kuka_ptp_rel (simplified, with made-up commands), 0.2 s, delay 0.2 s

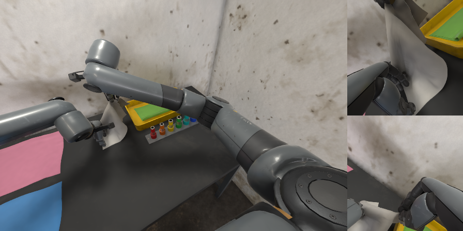R joints 70 26 -48 91 41 -90 57, 654 32 987, 1 3 -100, 99 13 2, 0, tips 15 35 122, 23 45 123, 6 46 124, -13 48 121. L joints 80 63 -83 102 -124 60 -107, 590 116 827, 1 -2 -100, -100 -7 -1, 37, tips 17 -20 123, 26 -73 125, 6 -74 124, -15 -74 121. Torso joints 550. Base. Camera 127 -32 1311, 68 -28 -68, -38 -92 0

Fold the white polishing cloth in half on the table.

L: PTP_REL {A1 -0.02, A2 -0.03, A3 -0.01, A4 -0.09, A5 0.02, A6 -0.05, A7 -0.06}
L: GRIP(37.6)
